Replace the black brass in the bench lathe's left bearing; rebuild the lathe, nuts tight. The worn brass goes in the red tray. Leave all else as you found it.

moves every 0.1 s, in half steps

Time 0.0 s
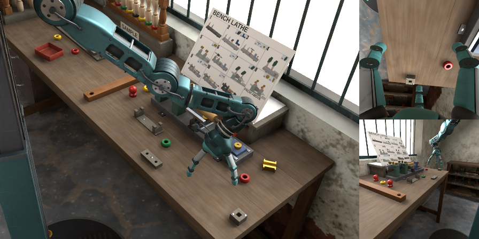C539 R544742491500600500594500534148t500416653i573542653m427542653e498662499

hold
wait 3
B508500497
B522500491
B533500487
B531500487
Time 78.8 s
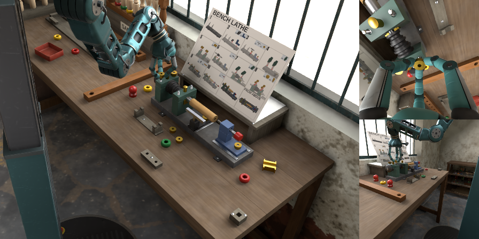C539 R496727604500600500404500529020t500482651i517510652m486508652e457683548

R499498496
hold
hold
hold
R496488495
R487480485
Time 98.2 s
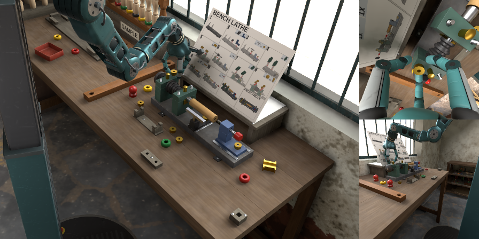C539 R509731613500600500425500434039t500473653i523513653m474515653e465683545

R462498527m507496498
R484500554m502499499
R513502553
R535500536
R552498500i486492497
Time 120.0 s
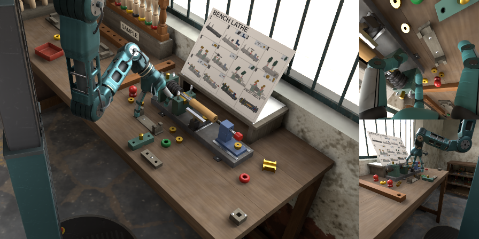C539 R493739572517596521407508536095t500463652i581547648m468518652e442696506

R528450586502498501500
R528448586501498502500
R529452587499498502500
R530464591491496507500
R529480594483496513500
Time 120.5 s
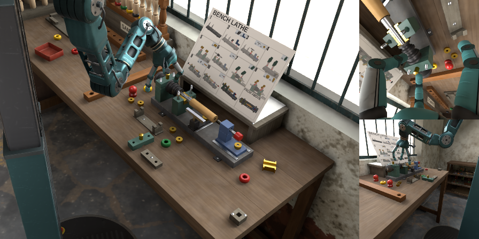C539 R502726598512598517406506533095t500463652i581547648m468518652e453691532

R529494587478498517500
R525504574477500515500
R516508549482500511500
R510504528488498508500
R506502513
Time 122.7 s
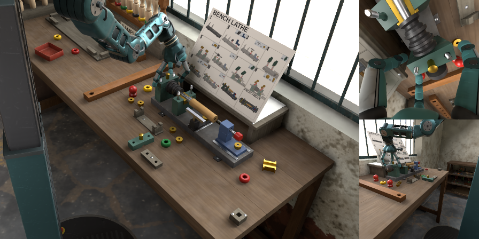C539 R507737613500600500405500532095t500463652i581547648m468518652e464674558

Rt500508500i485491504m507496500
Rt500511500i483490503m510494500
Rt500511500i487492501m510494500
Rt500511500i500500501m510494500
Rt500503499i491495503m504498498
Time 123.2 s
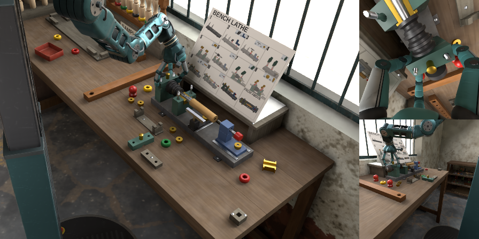C539 R506737613500600500405500532074t500472653i569540651m475514653e464674558

Rt500509495i480488504m513493493
Rt500516492i468482504m521488488
Rt500518491i468482503m523487487
R503490503m522488488
R503480503m522488489
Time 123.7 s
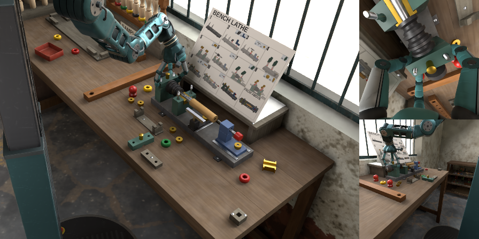C539 R506737613499600500405499532071t500473652i567539652m476514652e464674558

R503466503t500517493
R503458503
R503454503
R503458503
R504472505
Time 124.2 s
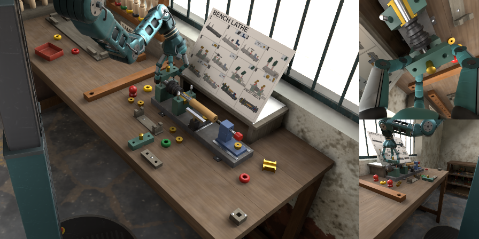C539 R506729613499600500405499532071t500473652i566538652m476514652e464675558

R503488503i473484502
Ri479488502
hold
R498496499
R493484496m521486489
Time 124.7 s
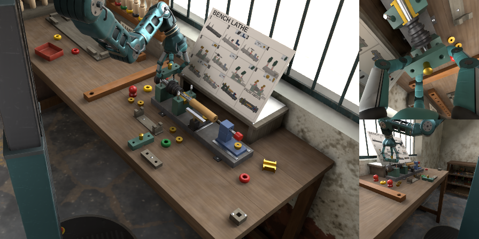C539 R507726613500600500405500532066t500473652i561535654m476514652e464674558

R481474493498498501500m521486489
R453480486498494501500i480488501m521485489
R423496478498492501500m521485489
R409520472498492501500m520485489
R409540472498492501500m520485489
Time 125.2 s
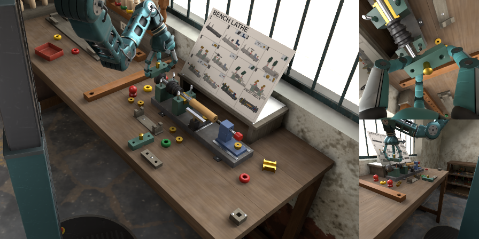C539 R494724610500600499404500527066t500473652i561535654m476514652e456681552

R414554474499492502500m520484489
R421560477499494502500m520484489
R423562476501494502500m519484489
R420562475499492502500i481489501m519483489
R420562475499492502500m519483489
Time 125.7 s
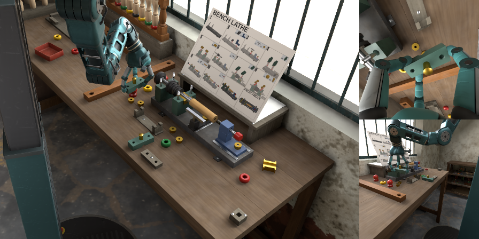C539 R469741603499600498402499520066t500473652i561535654m476514652e446688541

R423564476498494501500t499516493m519483489
R427562477498494501500t499516493m518483489
R436556481501494502500t499517493i482489501m518482489
R461548488501496502500t499517493m518482489
R484540496t499517493i482490501m518482489
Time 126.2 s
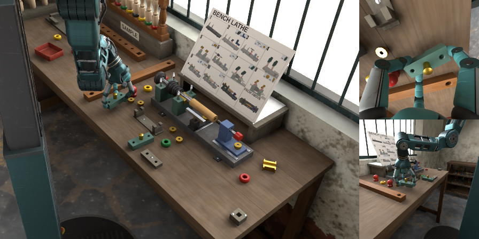C539 R452756597499600498401499515066t500473652i561535654m476514652e440690536

R496530499t499517493i483490501m518482489
R500522500t499517493m518482489
R502512499t499517493i484490501m518481489
Rt499517493m518481489
Rt499517493i484491501m518481489
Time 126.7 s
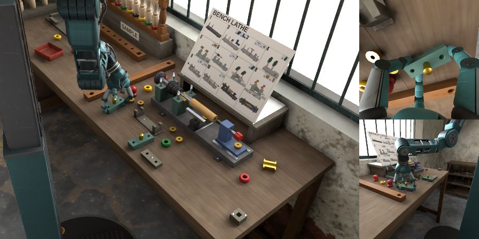C539 R451762597498600498401499515067t500473652i561535653m476514652e440690537

Rt499517493m518481489
Rt500497499i502501501m501496498
Rt500490499i508504498m495503499
Ri510506497
Rt500489500i511506496m495503499
R500500500t500496501i506504499m493504501
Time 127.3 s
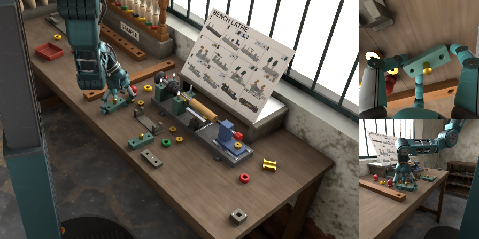C539 R452763597498600498401499515084t500463651i570541651m472516651e440690537

Rt500500501m495503501
Ri503502500m497502502
Rt500502501i504502499m500500501
Ri505503499
Ri505503498
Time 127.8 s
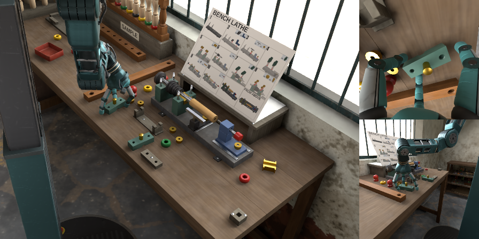C539 R452763597498600498401499515093t500463652i578545650m468518652e440690537

Ri504502498
hold
hold
R500482500
R500460500
R504446501504500499500
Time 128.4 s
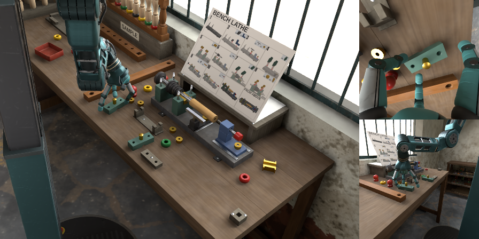C539 R452758597498600498401499515095t500463652i581547648m468518652e440690536

R511444501508500498500
R525460499517502495500
R540476501529504494500
R546486501535504492500
R548484501535504490500
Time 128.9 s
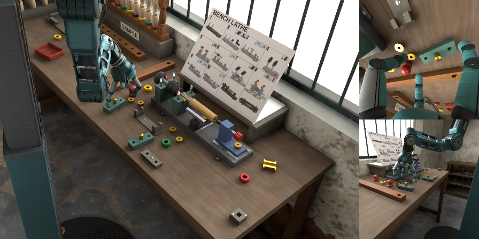C539 R461748598504598521402500517095t500463652i581547648m468518652e442694525

R555474503533504491500
R564462505528506490500
R571448507516506491500
R573434508506506492500
R574426510500508494500
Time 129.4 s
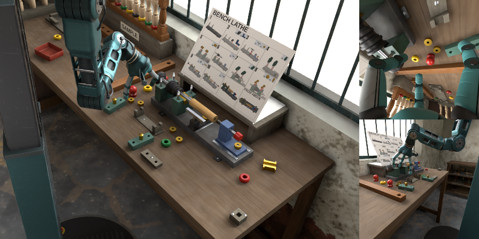C539 R479734600513592536403505523095t500463652i581547648m468518652e444695518

R574426510498508494500
R573426508498506494500
R573432508496506495500
R576454510490508501500
R578486511479508508500
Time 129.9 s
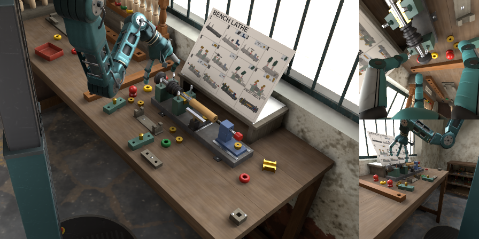C539 R497719602517593532404508528095t500463652i581547648m468518652e451692531

R570518511472506512500
R557542511471504514500
R548548509471504516500
R541544507473504516500
R532534503480502512500
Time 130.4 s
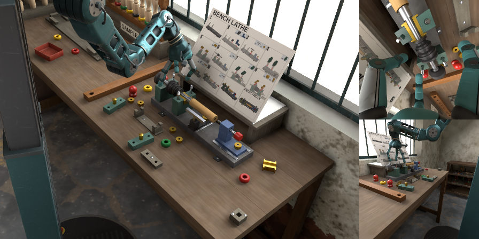C539 R513728604504600506405502531095t500463652i581547648m468518652e464681548

R521524502488502508500
R511512501493502504500
hold
hold
hold
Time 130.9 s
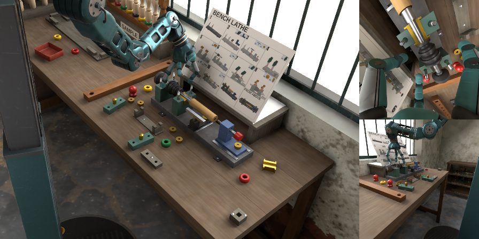C539 R516731604500600499405500532095t500463652i581547648m468518652e467678552

Rt500505503i492495504m505497502
Ri491495505
Rt500507502i491495504
Rt500511500i494497502m506497501
Rt500512499m507496500
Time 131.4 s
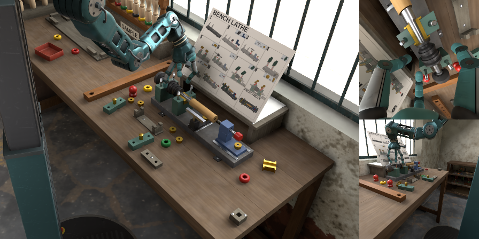C539 R516731604500600500405500532075t500474655i571541653m474515655e467678552

Rt500513498i497498501m507496500
Rt500510497i497498500m508495498
Rt500506498i497498500m508495498
Ri497498500
Ri496498500
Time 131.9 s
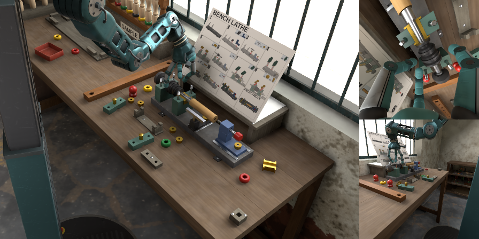C539 R515731604500600500405500532056t500486652i566538653m485509653e467678552

Ri496498500
Ri496498500
R500502500i496498500
R500514500i496498500
R500524500i496498500
R498534499500498500500i496498499
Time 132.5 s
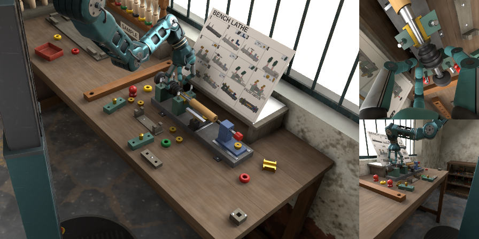C539 R515735604500600499405500532049t500486652i559534653m486508652e467678552

R498540499
R500536500i498499500
R500524500
R500512500
hold
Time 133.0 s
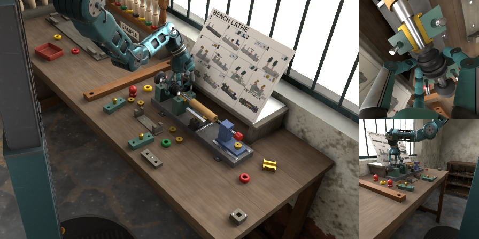C539 R515742604500600499405500531047t500486652i557533653m486508652e467678552

hold
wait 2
Rt500504500i496498500m504498500
hold
Rt500505500m504497500
Rt500505500i496498500m505497500
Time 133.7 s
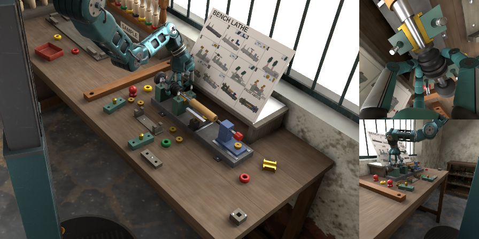C539 R515742604500600500405500531040t500490652i553531653m489507653e467678552

Rt500505500i496498500m505497500
Rt500505500i496498500m506497499
Rt500501500i499500500m503498499
Rt500508495i486492500m514492491
Rt500521484i465480493m530482474
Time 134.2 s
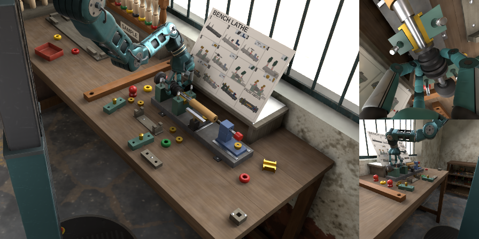C539 R515742604500600500405500531033t500495652i551529653m491505654e467678552

Rt500532473i448470480m541476455
R500494500t500531473i447469477m542476452
R500484500t500528477i450471480m540477457
R500476500t500523483i458476486m536479466
R501468502t500525480i454474483m538478462
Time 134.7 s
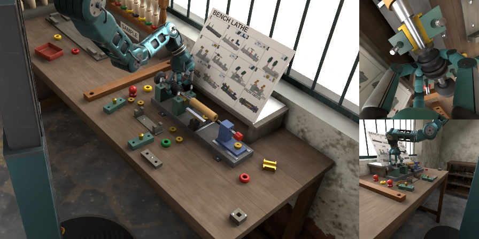C539 R515741604500600500405500531028t500498649i548528653m492504652e467679551

R500460500t500528477i450471479m541477456
R500440500t500530475i448470477m542476453
R499438498
R500446500
R499464498
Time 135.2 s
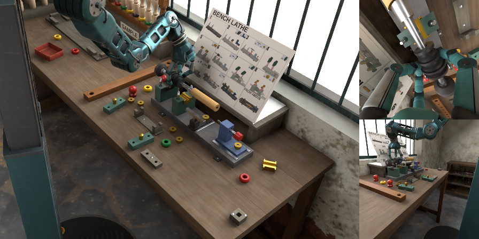C539 R515729604501600500405501531027t500499649i548528653m492504652e467678552

hold
hold
hold
R485486485501500502500
R472484468
